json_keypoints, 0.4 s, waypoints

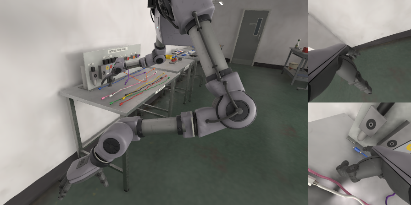R 396 -547 40, -7 5 -100, 86 -50 -9, 45, tips 64 29 97, 29 135 106, 5 43 74, -11 40 66, -27 38 60. L 311 392 64, 0 0 -100, -100 0 0, 96, tips 15 12 123, 26 -105 124, 5 -106 125, -16 -106 122, -40 -102 103. Base. Camera 143 750 542, -8 -89 -45, -100 6 5
{"right": {"points": [405.1, -552.6, 159.1, 368.2, -530.8, 42.4, 424.1, -563.0, 36.7], "thumb": [64.2, 29.4, 96.6], "index": [29.2, 134.8, 106.0], "middle": [5.0, 43.4, 74.3], "ring": [-11.3, 40.1, 66.2], "little": [-27.0, 37.5, 59.6]}, "left": {"points": [310.5, 391.6, 183.9, 252.8, 391.7, 63.7, 368.8, 391.7, 64.0], "thumb": [15.0, 12.0, 123.1], "index": [25.9, -105.4, 124.4], "middle": [5.0, -106.2, 125.3], "ring": [-16.1, -106.3, 121.7], "little": [-39.7, -102.0, 103.2]}, "base": [0.0, 0.0, 0.000]}

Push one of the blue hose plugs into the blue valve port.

{"right": {"points": [425.5, -565.4, 129.5, 389.0, -544.1, 12.7, 444.5, -576.2, 7.3], "thumb": [63.6, 28.8, 97.1], "index": [28.7, 134.5, 106.5], "middle": [5.0, 43.3, 74.4], "ring": [-11.5, 40.4, 65.9], "little": [-26.9, 37.4, 59.3]}, "left": {"points": [310.6, 391.6, 183.8, 252.7, 391.6, 63.8, 368.7, 391.6, 63.9]}, "base": [-0.1, 0.1, 0.000]}
